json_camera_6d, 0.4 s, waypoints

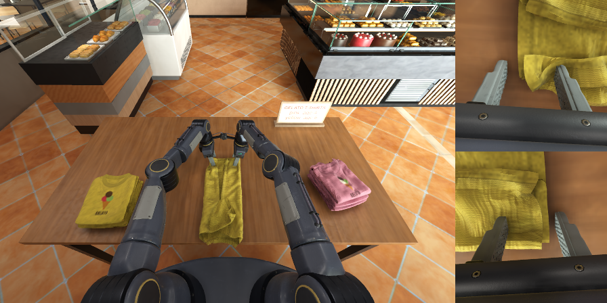R 39 43 995, -20 69 70, 0 -71 70, 53. L -77 42 995, 20 70 69, 0 70 -71, 53. Base. Head 0 49. Camera 1594, 0 -66 -75
{"right": {"position": [0.039, 0.043, 0.995], "rotation": [-0.980, -0.137, -0.142, -0.002, -0.713, 0.701], "gripper": 0.053}, "left": {"position": [-0.077, 0.042, 0.995], "rotation": [0.979, -0.145, -0.141, 0.002, 0.704, -0.710], "gripper": 0.053}, "base": [0.000, 0.000, 0.000], "head": [0.000, 0.850]}

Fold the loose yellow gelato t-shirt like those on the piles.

{"right": {"position": [0.040, 0.048, 0.992], "rotation": [-0.980, -0.137, -0.142, -0.002, -0.712, 0.702], "gripper": 0.038}, "left": {"position": [-0.077, 0.048, 0.994], "rotation": [0.979, -0.145, -0.141, 0.002, 0.703, -0.711], "gripper": 0.040}, "base": [0.000, 0.000, 0.000], "head": [0.002, 0.850]}
